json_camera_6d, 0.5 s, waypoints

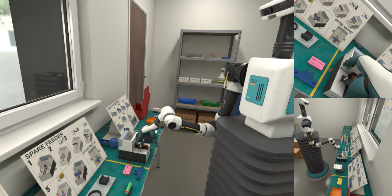R -1 269 958, -6 96 27, -97 -12 20, 96, tips 15 -12 123, 23 106 124, 7 106 125, -10 41 66, -22 39 60. Base. Camera 1424, 4 -96 -27
{"arm": {"position": [-0.001, 0.269, 0.958], "rotation": [-0.225, 0.249, -0.942, -0.972, -0.121, 0.200], "gripper": 0.096, "thumb": [0.015, -0.012, 0.123], "index": [0.023, 0.106, 0.124], "middle": [0.007, 0.106, 0.125], "ring": [-0.010, 0.041, 0.066], "little": [-0.022, 0.039, 0.060]}, "base": [0.000, 0.000, 0.000]}

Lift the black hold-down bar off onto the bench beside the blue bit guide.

{"arm": {"position": [-0.002, 0.255, 1.008], "rotation": [-0.929, 0.066, -0.364, -0.367, -0.291, 0.883], "gripper": 0.096, "thumb": [0.015, -0.013, 0.123], "index": [0.023, 0.106, 0.124], "middle": [0.007, 0.106, 0.125], "ring": [-0.010, 0.041, 0.066], "little": [-0.022, 0.039, 0.060]}, "base": [0.000, 0.000, 0.000]}
